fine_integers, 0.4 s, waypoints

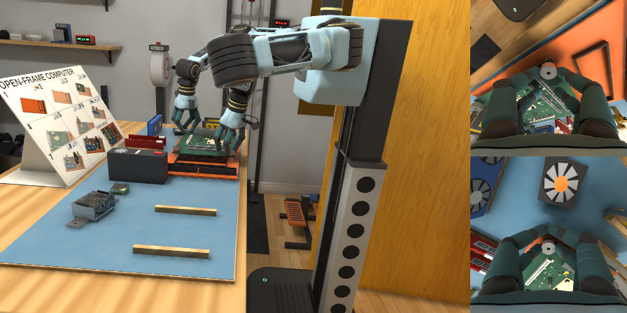R 501 -156 55, 5 -7 -100, -81 -59 0, 0, tips 19 -8 128, 19 6 127, -19 17 131, -19 -18 131. L 330 45 56, 18 -11 -98, 53 85 0, 21, tips 19 19 131, 19 -19 132, -19 -17 131, -19 17 131. Base. Camera 289 1030 396, 1 -94 -35, -100 -4 6
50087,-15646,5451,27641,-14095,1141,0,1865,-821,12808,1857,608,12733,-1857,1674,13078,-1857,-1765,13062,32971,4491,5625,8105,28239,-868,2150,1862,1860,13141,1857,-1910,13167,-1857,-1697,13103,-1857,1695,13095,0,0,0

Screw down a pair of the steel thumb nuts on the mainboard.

50085,-15679,5488,27638,-14099,1138,0,1866,-724,12793,1857,482,12691,-1857,393,12620,-1857,-541,12626,32226,3845,5573,15258,25330,-1600,465,1863,972,12835,1857,-435,12650,-1857,-502,12677,-1857,508,12667,1,7,4
